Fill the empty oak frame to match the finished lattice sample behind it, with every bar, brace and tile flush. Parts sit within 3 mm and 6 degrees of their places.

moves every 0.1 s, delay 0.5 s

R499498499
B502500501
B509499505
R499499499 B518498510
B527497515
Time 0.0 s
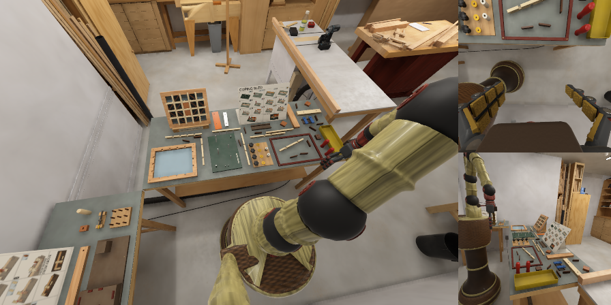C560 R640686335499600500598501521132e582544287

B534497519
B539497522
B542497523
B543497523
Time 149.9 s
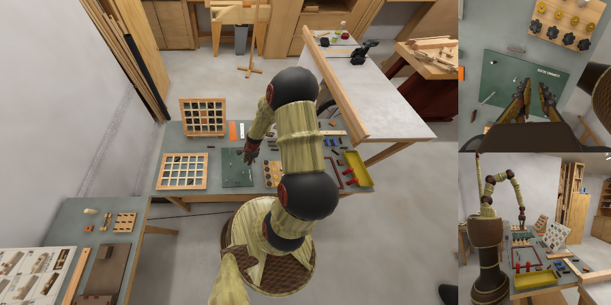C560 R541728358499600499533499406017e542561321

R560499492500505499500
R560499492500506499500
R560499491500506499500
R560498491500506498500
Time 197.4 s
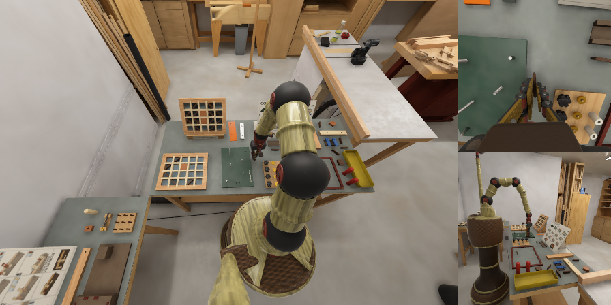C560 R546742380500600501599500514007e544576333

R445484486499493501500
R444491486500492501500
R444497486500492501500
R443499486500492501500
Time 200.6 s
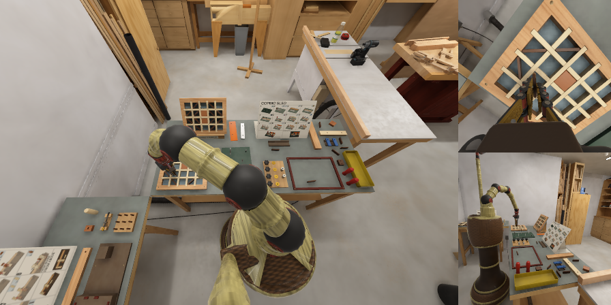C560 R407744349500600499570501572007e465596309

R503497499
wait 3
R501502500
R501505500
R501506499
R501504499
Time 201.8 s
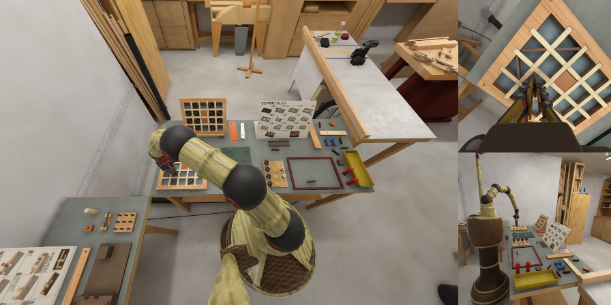C560 R407746349500600499570501572007e465597310

R501503499
hold
hold
hold
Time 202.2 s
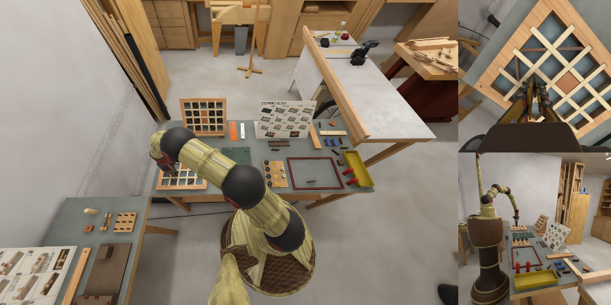C560 R407749349500600499570501572007e464599310

R502498500500500501510
R501498500500500501507
hold
hold
hold
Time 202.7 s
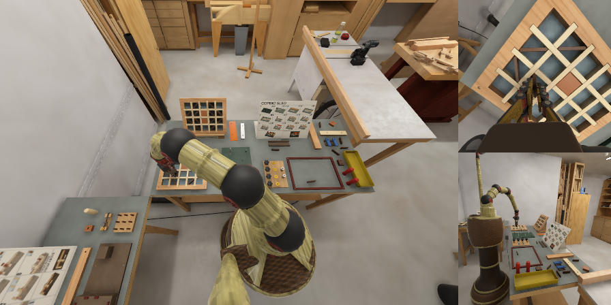C560 R407750349500600499570501572007e464600310

hold
hold
hold
hold
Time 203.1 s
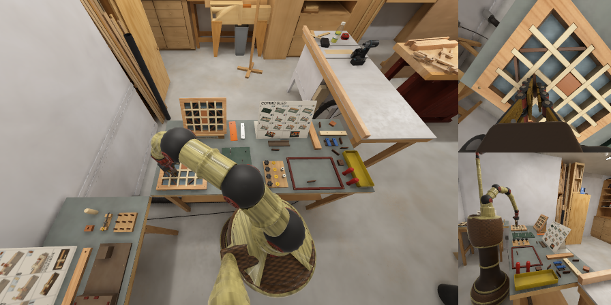C560 R407750349499600499570501572008e464600310

hold
R506491500
R512484502501499500503
R525479506501497500500
R537479510500496500500
R549480513500495500500
R553480516500494500500
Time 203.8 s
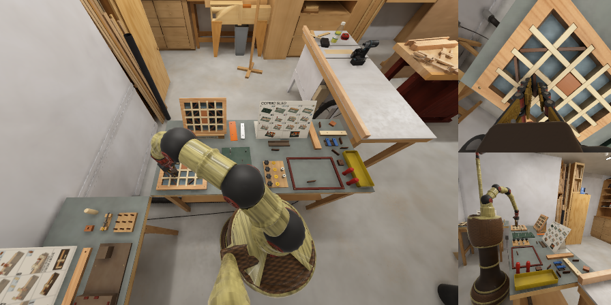C560 R408749349500600499570501572014e465599310

R556481516500493499500
R556481516500494499500
R556481515500494499500
R556481515500494499500
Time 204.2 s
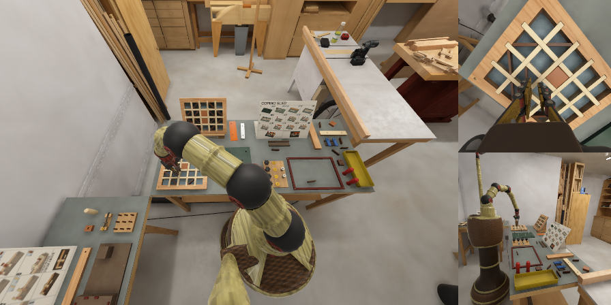C560 R418743352499600500567501574017e473589312

R556481516500493499500
R557483516500493499500
R558488516500494499500
R558492517500494499500
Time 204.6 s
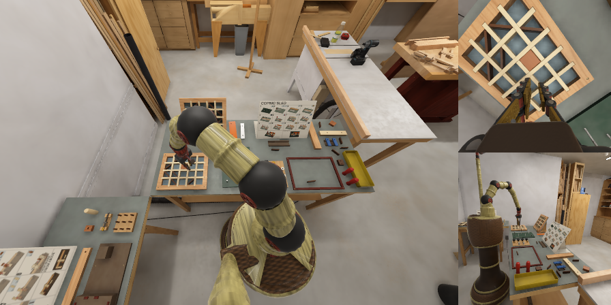C560 R442735359499600500559501581017e486579315

R558496517500494499500
R559498516501493499500
R559499516501493499500
R559498516501493498500
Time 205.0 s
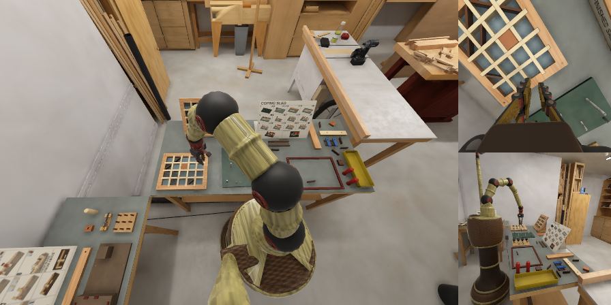C560 R461729365499600499552501585017e499571318

R559498517500494498500
R559498517500494499500
R559499517500493499500
R559499517501493499500
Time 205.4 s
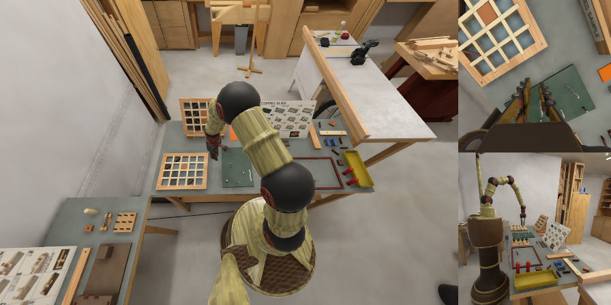C560 R487728372499600500543501590017e512569322

R559499517501493499500
R560498517500494499500
R559498517500494499500
R559499517501494499500
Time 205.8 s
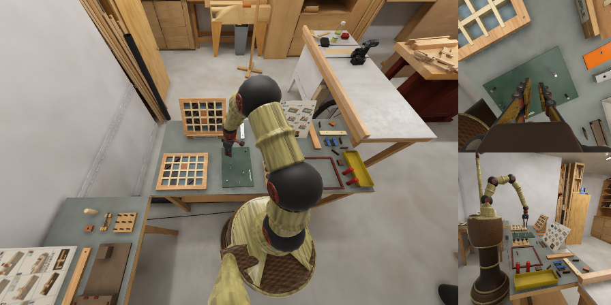C560 R510728379499600499535501594017e525568326

R559500517501493499500
R559502517500493499500
R558507517500493499500
R556513516500494499500
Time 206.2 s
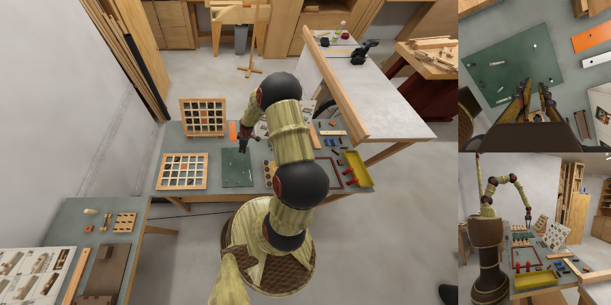C560 R533728385499600499526501596017e538569330

R554517516501494499500
R551518515501494498500
R544516512501495498500
R536513510501496499500
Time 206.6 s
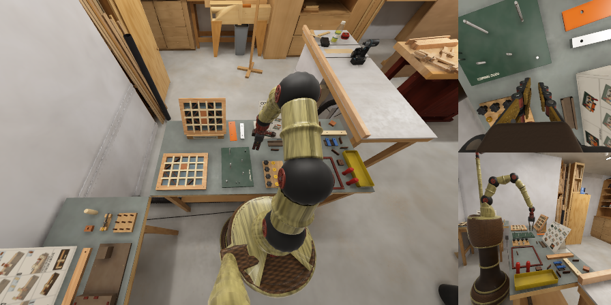C560 R553729391499600499518501598017e551573333

R526508508501497499500
R518506505
R508504502
R502504500
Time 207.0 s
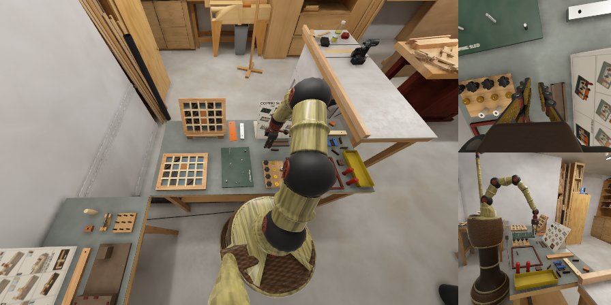C560 R574736397499600499510501600017e562582338

hold
R499500499
hold
hold
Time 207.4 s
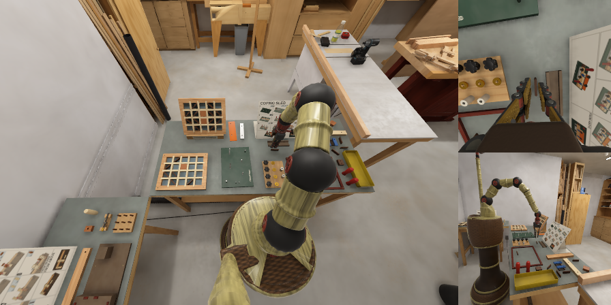C560 R584740400499600500506500600017e567586340

hold
hold
R498498498
hold
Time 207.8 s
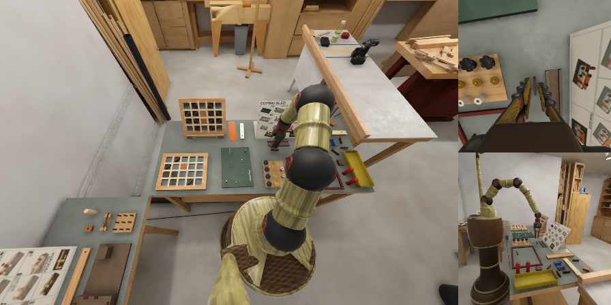C560 R584741400500600500506500600017e567587340

R498498499
hold
R499498499
hold
R503502498
R511509498
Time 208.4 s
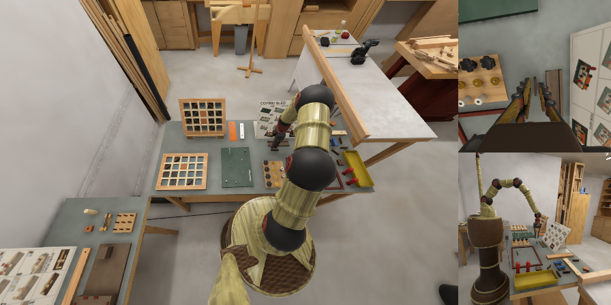C560 R584741400500600500506500600017e567586340

R516515498
R514517498
R509516499
R503515498
R500513498
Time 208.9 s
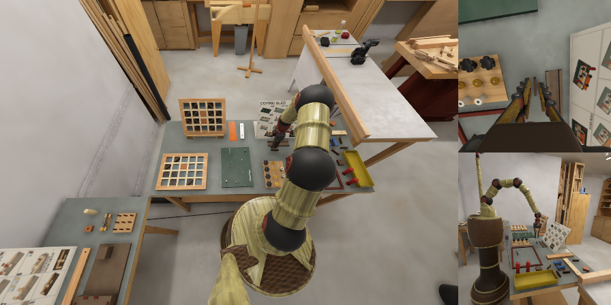C560 R586743400500600500506500600017e568588341

R498509498
R499505499
hold
hold
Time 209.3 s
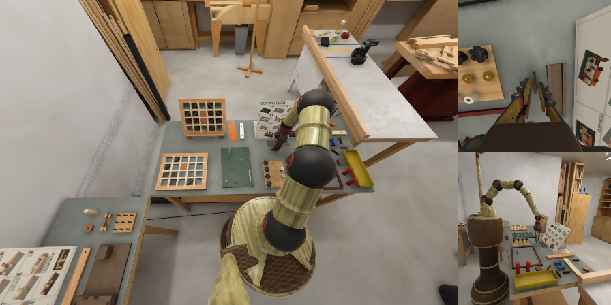C560 R589751399500600500506500600017e571594342

hold
hold
R499498499500500500483
hold
